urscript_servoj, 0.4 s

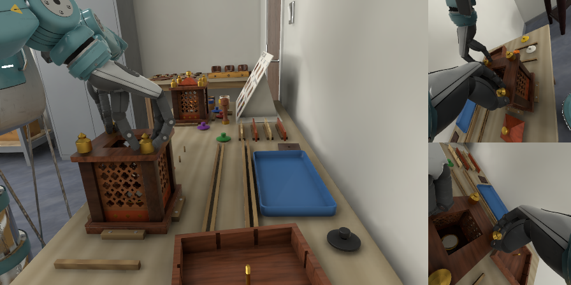R joints 47 30 -68 113 25 -75 49, 429 -51 999, 0 1 -100, 91 42 0, 19, tips 12 29 124, 24 63 126, 6 64 125. L joints 37 40 -69 132 28 -71 33, 316 61 997, 0 0 -100, -67 74 1, 19, tips 14 -30 124, 23 -64 125, 6 -64 125. Torso joints 450. Base. Camera 590 -494 1153, -9 94 -34, 100 8 -5
servoj([0.8118, 0.5184, -1.1916, 1.9802, 0.4343, -1.3098, 0.8571]) # right
rq_move(205) # right
set_thumb([0.012, 0.029, 0.124]) # right
set_index([0.024, 0.063, 0.126]) # right
set_middle([0.006, 0.064, 0.125]) # right
servoj([0.6490, 0.7011, -1.1988, 2.3062, 0.4964, -1.2352, 0.5735]) # left
rq_move(203) # left
set_thumb([0.014, -0.030, 0.124]) # left
set_index([0.023, -0.064, 0.125]) # left
set_middle([0.006, -0.064, 0.125]) # left
set_torso([0.450])
set_base([0.000, 0.000, 0.0000])

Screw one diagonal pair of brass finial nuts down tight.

servoj([0.9405, 0.6117, -1.2570, 1.8586, 0.9057, -0.9849, 0.2045]) # right
rq_move(185) # right
set_thumb([0.012, 0.026, 0.124]) # right
set_index([0.025, 0.066, 0.126]) # right
set_middle([0.006, 0.068, 0.125]) # right
servoj([0.5595, 0.6065, -1.1742, 2.3412, 0.2642, -1.4590, 0.8415]) # left
rq_move(189) # left
set_thumb([0.014, -0.027, 0.124]) # left
set_index([0.023, -0.066, 0.125]) # left
set_middle([0.006, -0.066, 0.125]) # left
